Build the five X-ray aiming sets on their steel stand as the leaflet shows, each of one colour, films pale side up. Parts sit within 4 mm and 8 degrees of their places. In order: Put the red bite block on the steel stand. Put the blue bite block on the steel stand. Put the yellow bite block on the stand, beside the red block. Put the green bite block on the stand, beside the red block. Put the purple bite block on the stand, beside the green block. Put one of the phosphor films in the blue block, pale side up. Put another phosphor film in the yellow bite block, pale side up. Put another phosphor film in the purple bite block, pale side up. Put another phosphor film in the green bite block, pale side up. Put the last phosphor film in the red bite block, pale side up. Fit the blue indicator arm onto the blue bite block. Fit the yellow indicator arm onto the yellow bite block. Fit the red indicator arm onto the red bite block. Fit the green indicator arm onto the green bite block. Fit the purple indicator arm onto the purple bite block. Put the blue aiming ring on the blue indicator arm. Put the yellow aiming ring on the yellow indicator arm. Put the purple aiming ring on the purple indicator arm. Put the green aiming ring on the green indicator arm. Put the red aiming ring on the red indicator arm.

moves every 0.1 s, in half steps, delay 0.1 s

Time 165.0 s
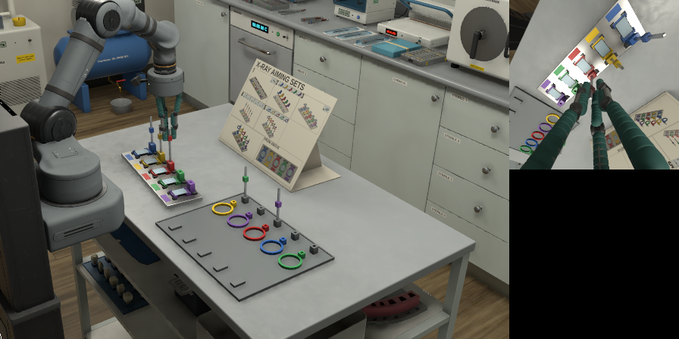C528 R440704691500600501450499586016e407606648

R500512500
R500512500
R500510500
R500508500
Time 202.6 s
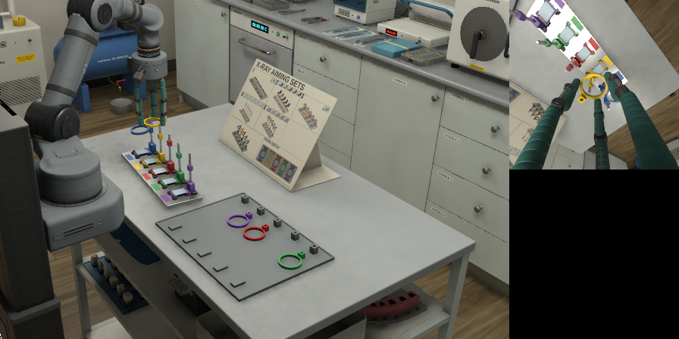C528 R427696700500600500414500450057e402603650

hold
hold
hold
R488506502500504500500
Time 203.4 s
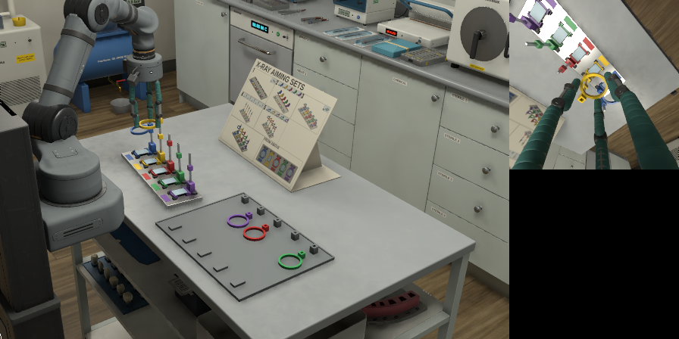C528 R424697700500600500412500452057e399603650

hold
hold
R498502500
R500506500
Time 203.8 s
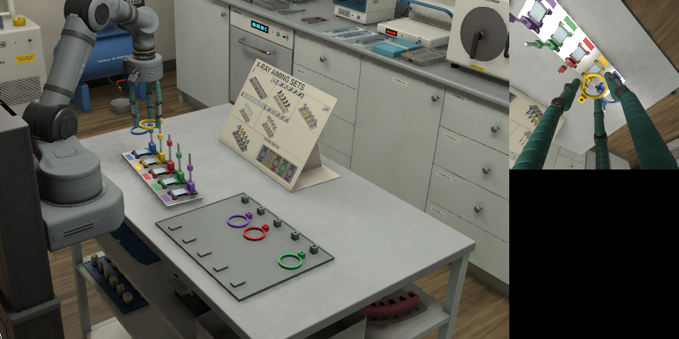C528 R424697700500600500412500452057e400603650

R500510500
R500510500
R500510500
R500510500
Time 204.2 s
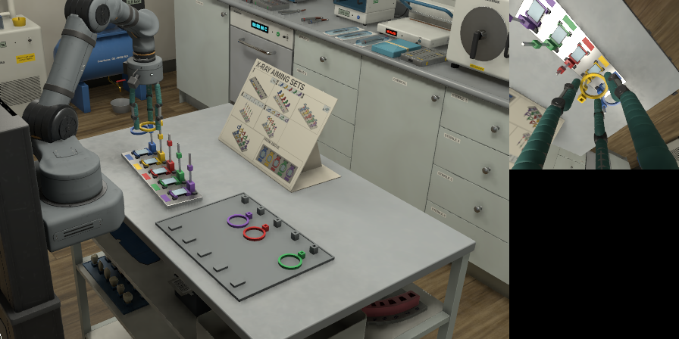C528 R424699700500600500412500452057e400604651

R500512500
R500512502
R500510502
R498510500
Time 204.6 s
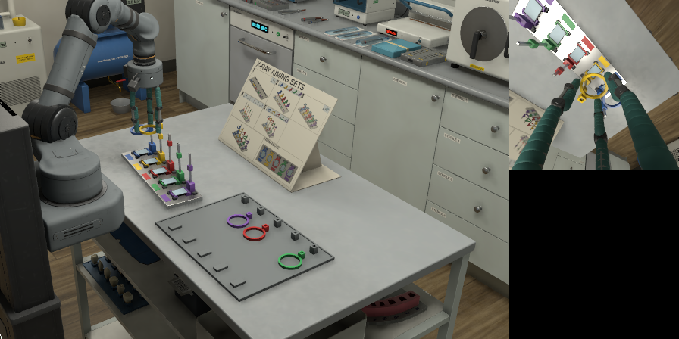C528 R424702700500600500412500452057e400604652

R498512500
R500512500
R500510500
R500510502
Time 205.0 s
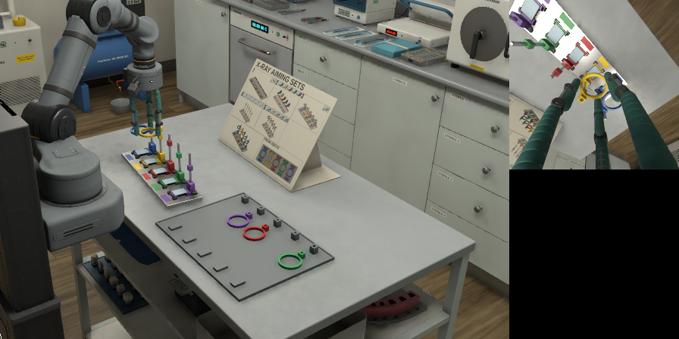C528 R424704700500600500412500452057e400605653

R500510502
R500510502
R500506500
hold
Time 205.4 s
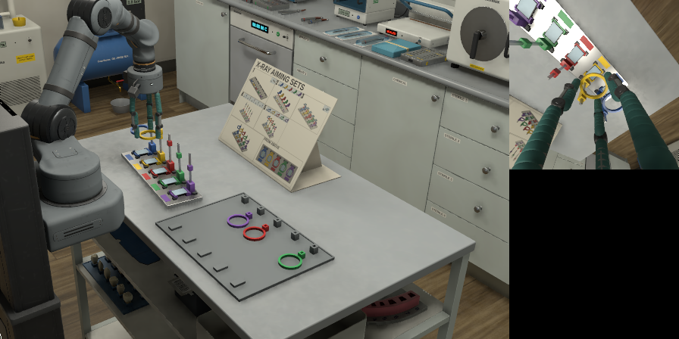C528 R424706701500600500412500452057e400606653

hold
hold
R500502500500500500510
hold
hold
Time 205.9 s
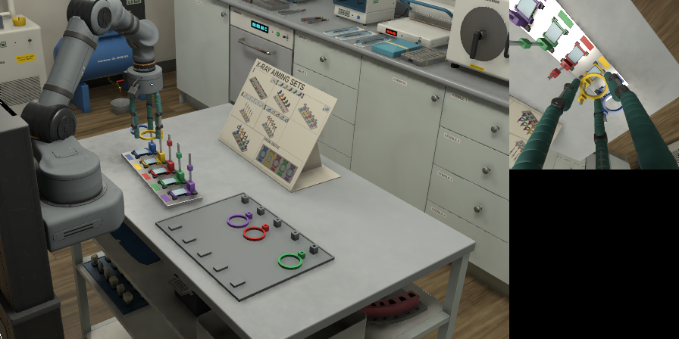C528 R424706700500600500412500452059e400606653

hold
R500484500
R500456500
R515438482
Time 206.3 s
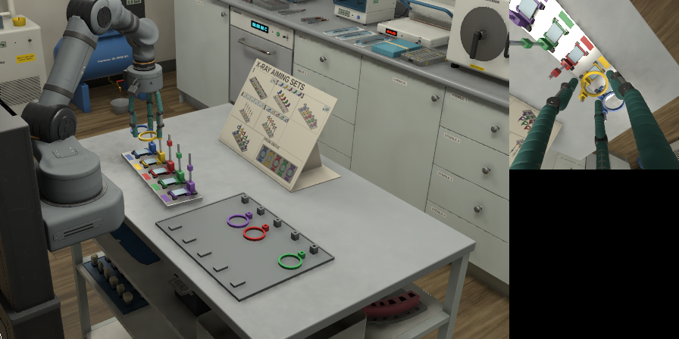C528 R424702701500600500412500452067e400604652

R543432452498498500500
R570446423498496500503
R586470405500496500500
R592492396500496502500e533484450
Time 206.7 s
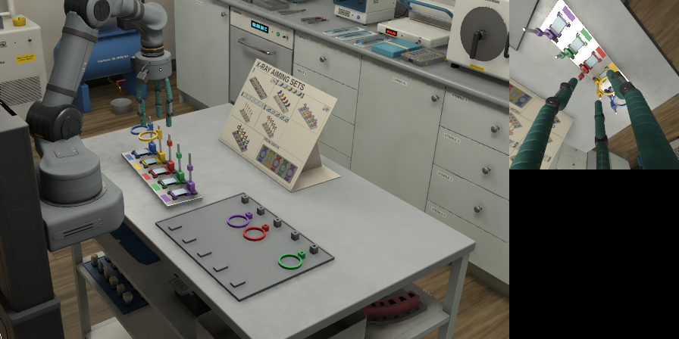C528 R434691689501600501413501450070e402599644

R592504394498496502500e534492458
R592510394496496499500
R592514396496496499500
R594520396498496500500
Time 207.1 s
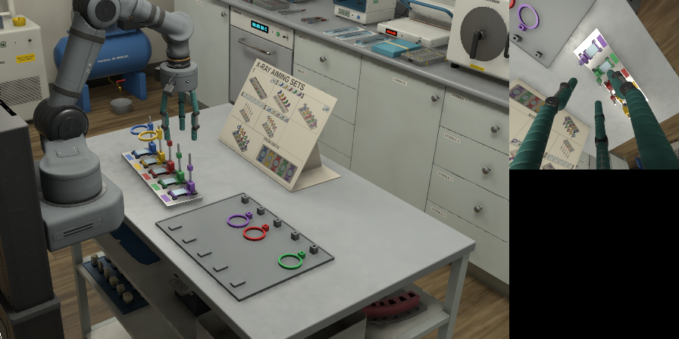C528 R454692666500600501415500447070e410596634

R594524394498494498500
R589528398
R587534399498496500500
R584548405498496500500
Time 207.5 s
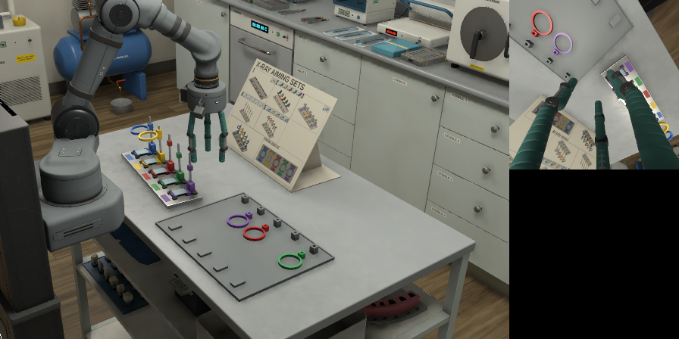C528 R477699641500600501417500444070e427597626

R582564409498496498500e583534473
R567578425e574542476
R546588446
R529586468498500498500
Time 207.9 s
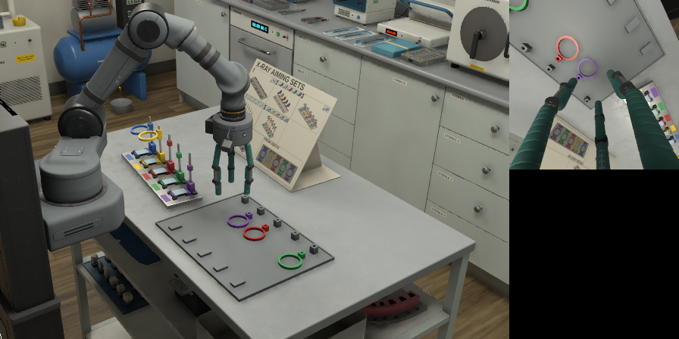C528 R491715624499600501418500442070e445605620

R514570488
R502544498
R498518502
hold
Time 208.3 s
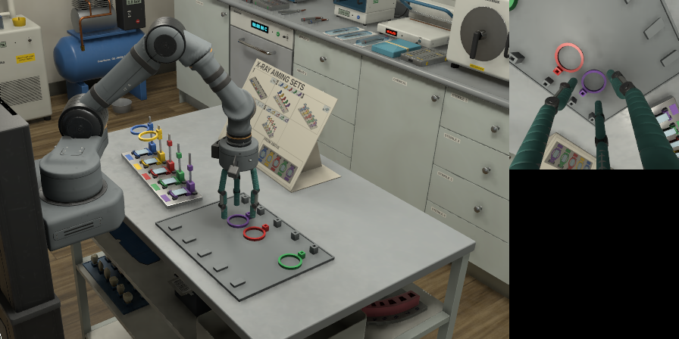C528 R493726622500600500419500442070e451611620

hold
hold
R502508502500498500500
R502516502
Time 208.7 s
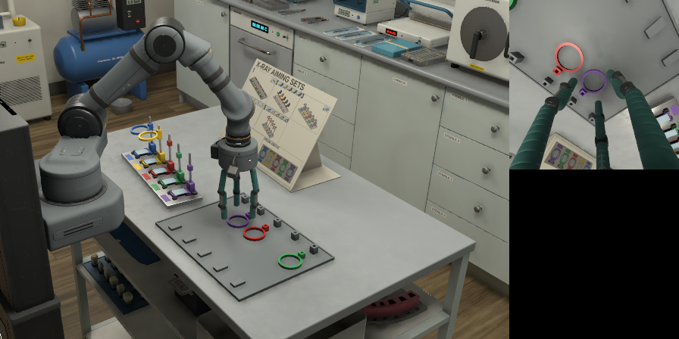C528 R493726622500600500419500442070e451611620

R502522502
R502526500
R500520500
hold
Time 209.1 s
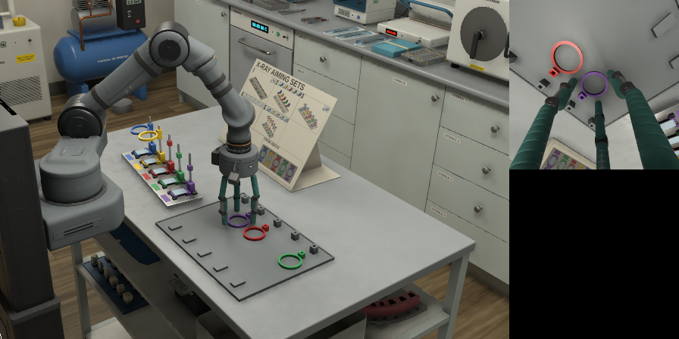C528 R493731623500600500419500441070e453613620

hold
R500500500
R500500500500500500482
hold
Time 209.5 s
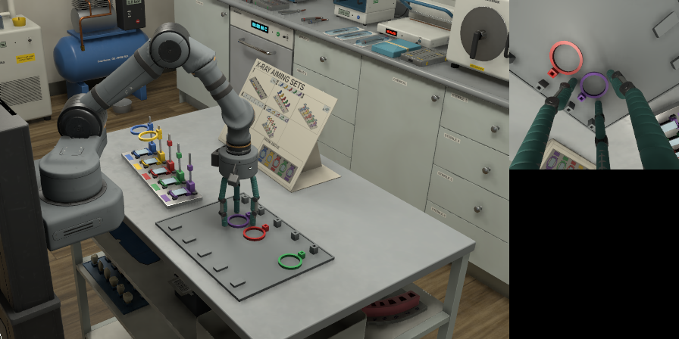C528 R493731623500600500419500441069e454614620

R500500500
hold
hold
hold
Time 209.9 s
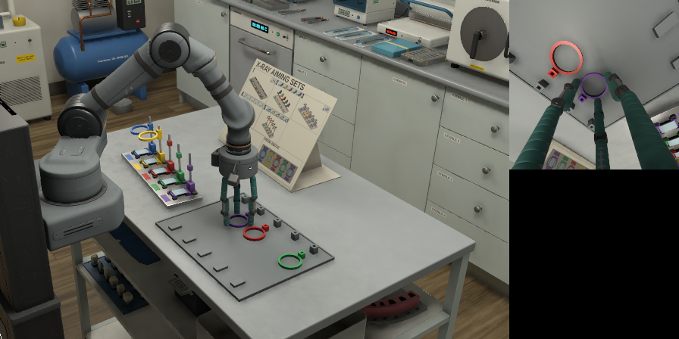C528 R493731623500600500419500441057e454614620

R500500500500500500492
hold
hold
hold
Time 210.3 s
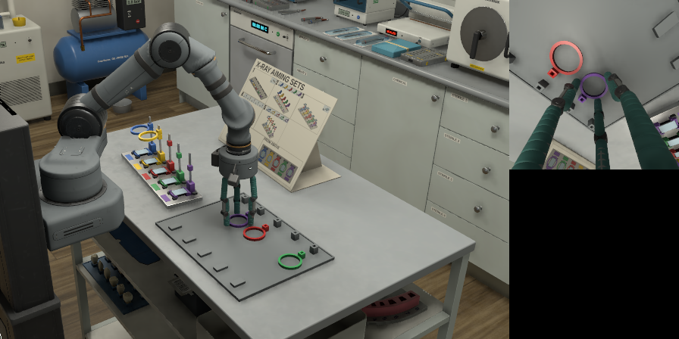C528 R493731623500600500419500441057e454614620

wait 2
R495474505
R488444512
R463420533500502500500
R438410556500506500500
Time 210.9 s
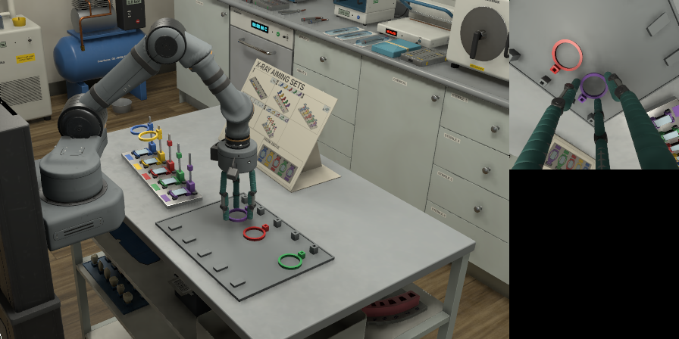C528 R492725624501600500419501441057e450610621

R424408566500506502500
R417410569500506502500
R415412569500508502500
R410418566499508504500e404476509
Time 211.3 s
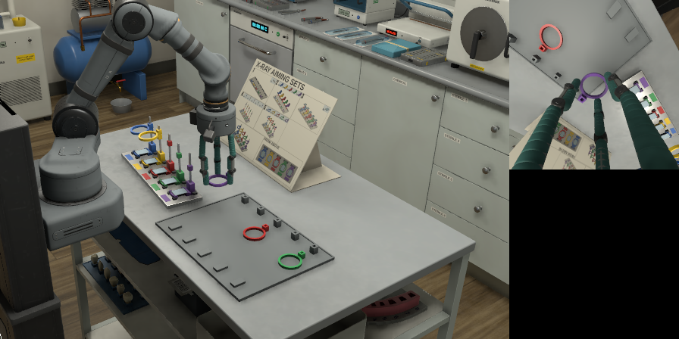C528 R477705637502600500417502445057e429598625

R410438562499506504500
R415464555500506502500
R442500538
R471526520
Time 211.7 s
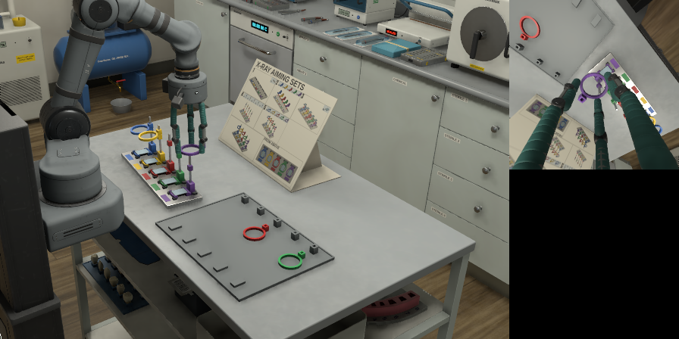C528 R458692650501600500414501450057e409593626

R491522507
R498508502
R500500500
hold
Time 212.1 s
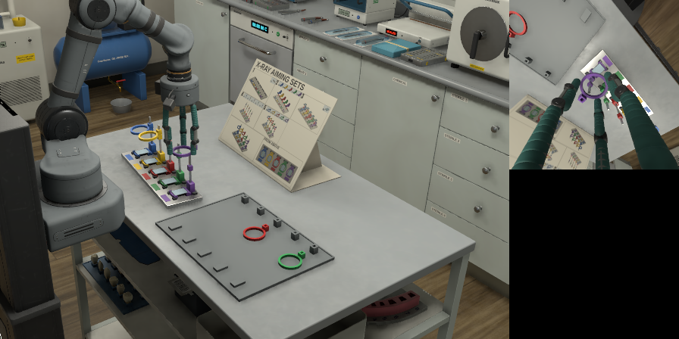C528 R454695653500600500413500450057e408594627

hold
hold
hold
hold
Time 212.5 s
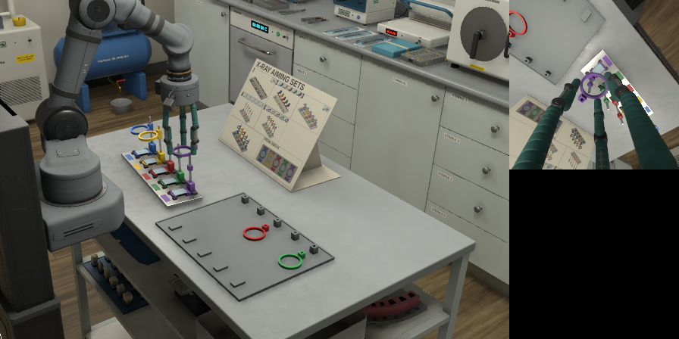C528 R454695653500600500414500450057e408594627

R502500500
hold
hold
hold
R486506502500506500500
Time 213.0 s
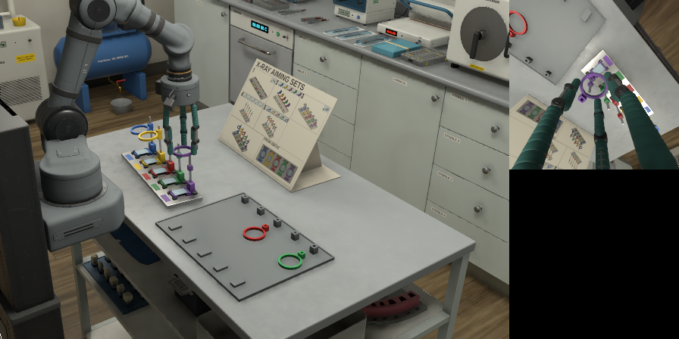C528 R454695653500600500414500450057e409594628

R475512507500510500500
R481508505500508500500
hold
R500500500
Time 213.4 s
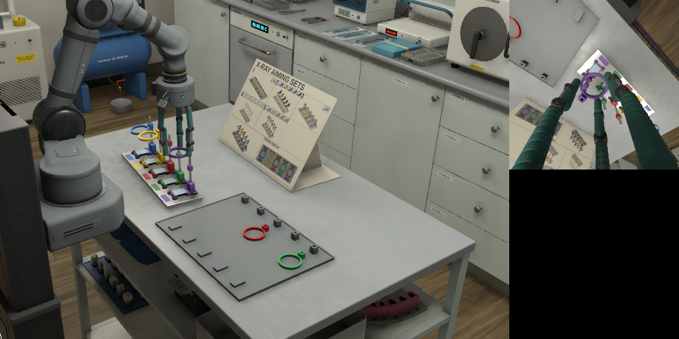C528 R451697654501600500411500454057e407594628

hold
hold
hold
hold
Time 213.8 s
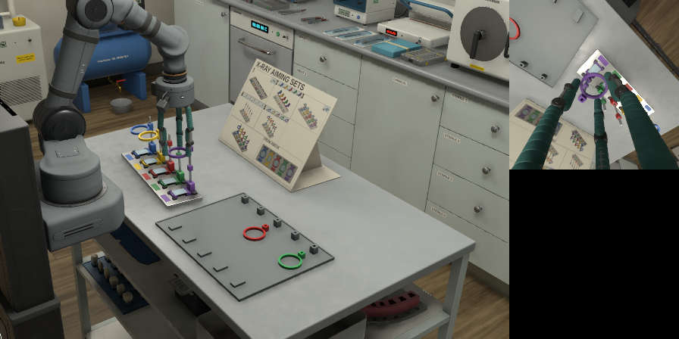C528 R451697654500600500411500454057e407594628

R498500502
hold
hold
hold
hold
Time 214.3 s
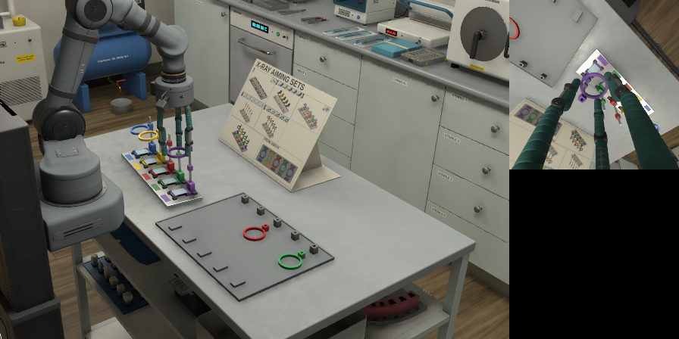C528 R450697654500600500411500454057e407594628

hold
R502504498
R502508498
R500510500
R500510500
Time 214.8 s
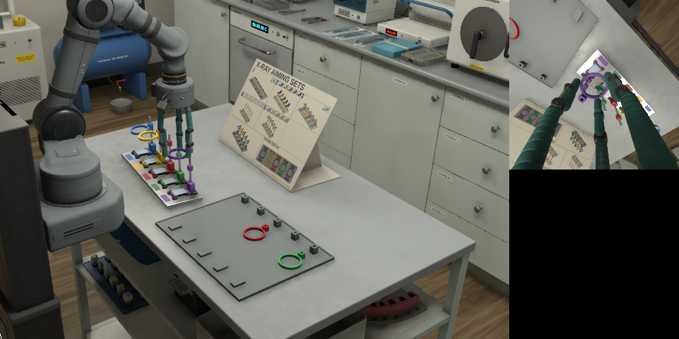C528 R451698654500600500411500454057e407594628

R500510500
R500510500
R500512500
R498512500
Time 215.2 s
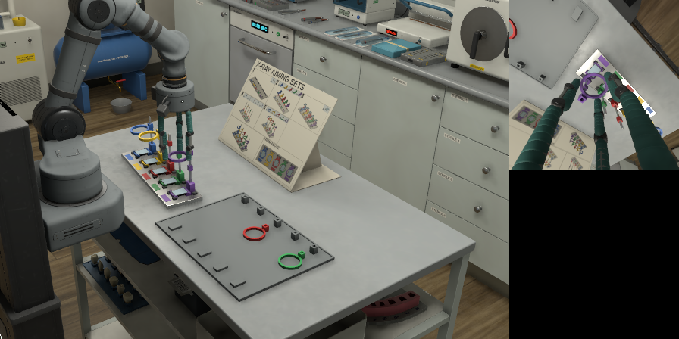C528 R451701654500600500411500454057e408595629

R500512500
R500510500
R500510500
R500510502
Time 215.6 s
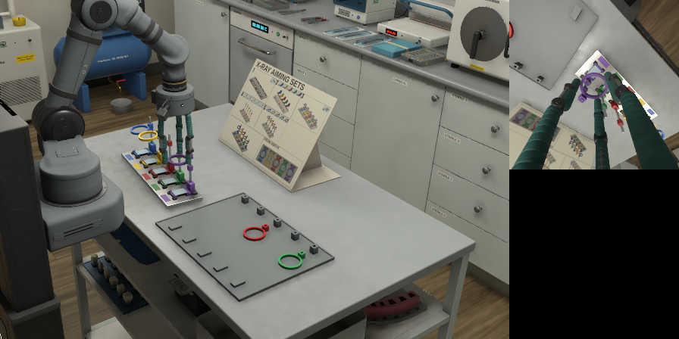C528 R451703654500600500411500454057e409595629

R500512502
R500512500
R500510500
R500510500
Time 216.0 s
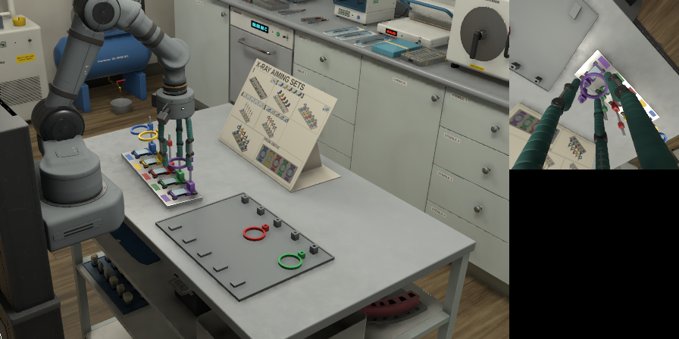C528 R451705654500600500411500454057e410596630

R500512500
R500510500
R500508500
hold
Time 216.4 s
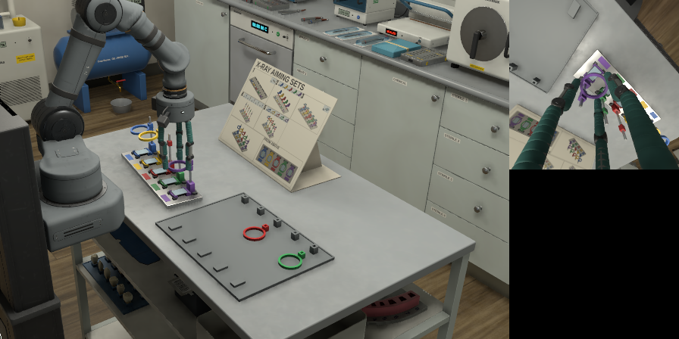C528 R451708654500600500411500454057e412597631

hold
hold
R500500500500498500510
hold
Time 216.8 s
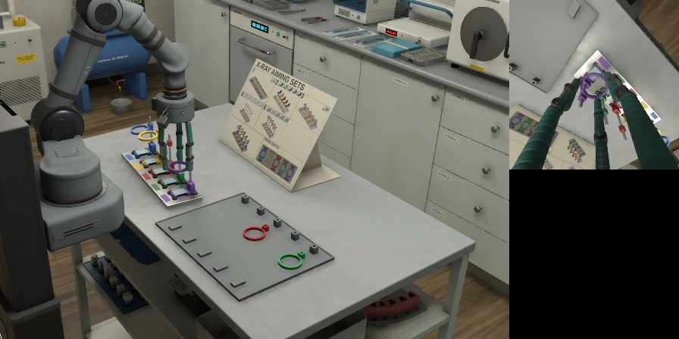C528 R451708654500600500411500454057e412597631

hold
hold
R500496500
R500472500
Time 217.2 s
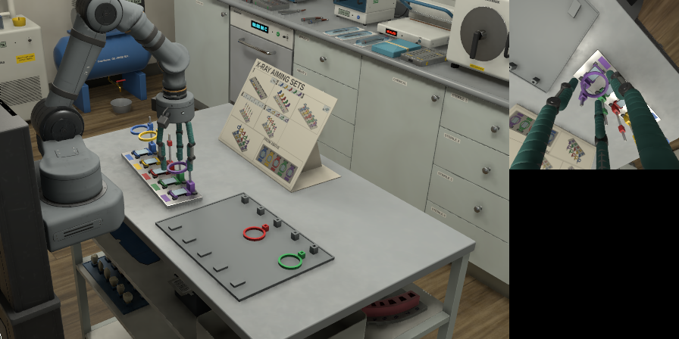C528 R451708654500600500411500454067e412597631

R505446497
R525426481500496500500
R549424465500490502503
R579458441500486502503
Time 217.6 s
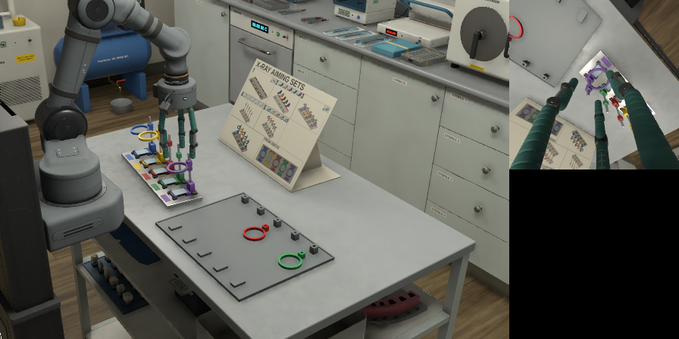C528 R454695652501600500412501452067e408594627

R598498421498482502500
R603524412498480502500
R601536411500478500500
R596542411500480498500e588530476
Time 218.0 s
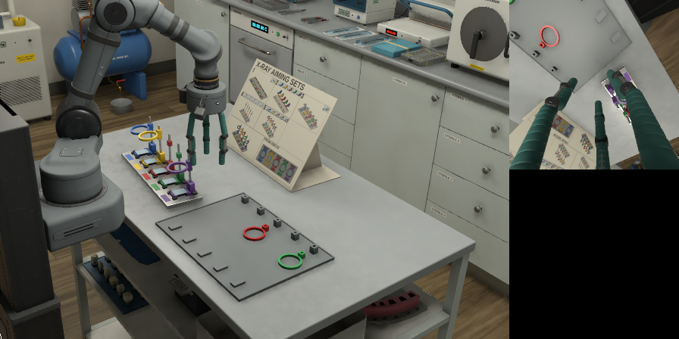C528 R475695635499600500420499440070e421594624

R592544408500480498500
R588546407498480498500
R592548408498480498500
R590550406498480498500
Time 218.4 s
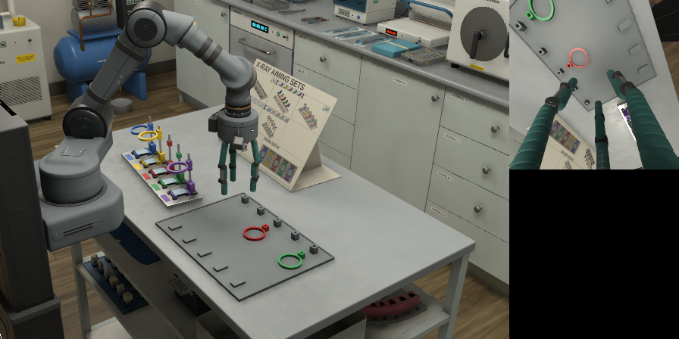C528 R497706613499600500432499427070e447603615

R584548407500482498500
R568540423500486498500
R553532439501488496500
R545526450499490496500e554510463
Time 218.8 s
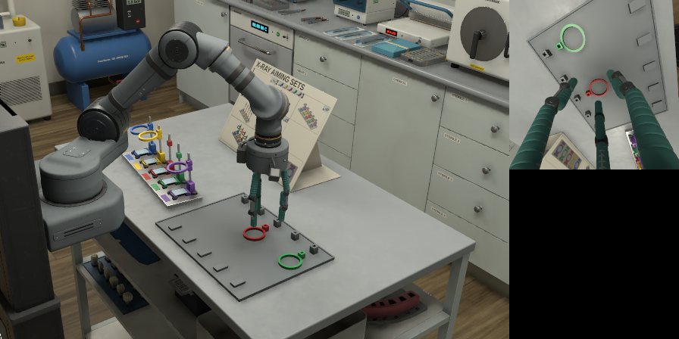C528 R513715595499600501441500419070e464611605

R546526448498490498500e568488451
R549530442500490498500e572486437
R547532438502490498500e569494427
R534530448502492498500e553504439
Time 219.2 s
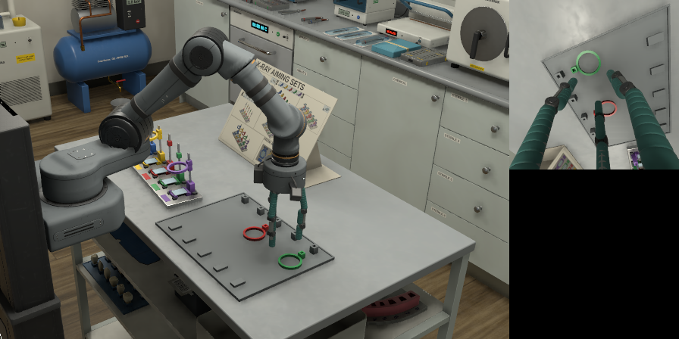C528 R522721585499600500447499415070e476609596

R521528465500496498500e536510459
R512518486500498498500e519508478
hold
hold
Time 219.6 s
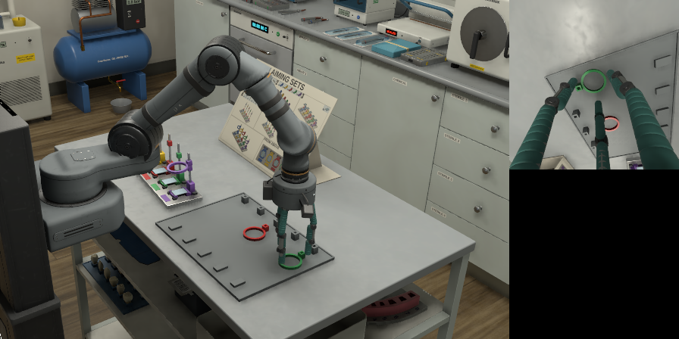C528 R526726578499600500450500414070e485611586

hold
R500508500
R502518500
R500526500
